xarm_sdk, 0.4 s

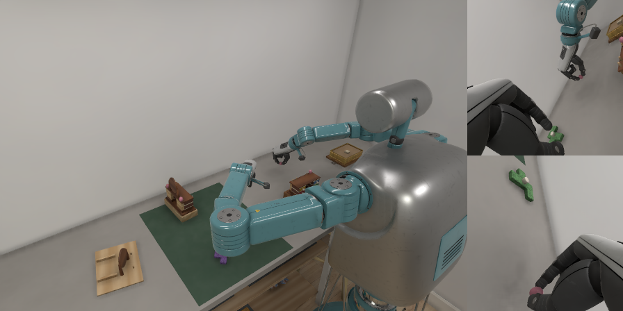R 631 -87 54, 21 -28 -94, 80 59 1, 3, tips 16 33 124, 16 58 126, 7 44 66. L 487 217 153, 27 -27 -93, -65 66 -38, 11, tips 15 -29 125, 16 -65 125, 6 -44 74. Base. Camera -262 833 844, 70 -50 -51, -58 -82 1
right.set_servo_cartesian([630.6, -86.5, 54.4, 179.7, 20.5, 126.3])
right.set_gripper_position(23)
right.move_thumb(15.7, 33.3, 124.3)
right.move_index(16.2, 58.0, 125.9)
right.move_middle(6.8, 43.7, 66.5)
left.set_servo_cartesian([486.7, 216.7, 153.4, -157.9, 0.0, -135.2])
left.set_gripper_position(94)
left.move_thumb(15.1, -28.8, 124.5)
left.move_index(15.6, -64.6, 125.1)
left.move_middle(5.8, -44.1, 74.4)
base.move(0.0, 0.0, 0.0)

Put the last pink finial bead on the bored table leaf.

right.set_servo_cartesian([544.1, -36.5, 95.1, 179.7, 20.2, 132.6])
right.set_gripper_position(0)
right.move_thumb(16.2, 37.3, 123.3)
right.move_index(16.8, 53.6, 124.7)
right.move_middle(6.8, 43.8, 67.5)
left.set_servo_cartesian([486.6, 216.7, 153.3, -158.0, 0.1, -135.2])
left.set_gripper_position(93)
left.move_thumb(14.9, -28.8, 124.5)
left.move_index(15.4, -64.7, 125.1)
left.move_middle(5.7, -44.1, 74.5)
base.move(0.0, 0.2, 0.0)
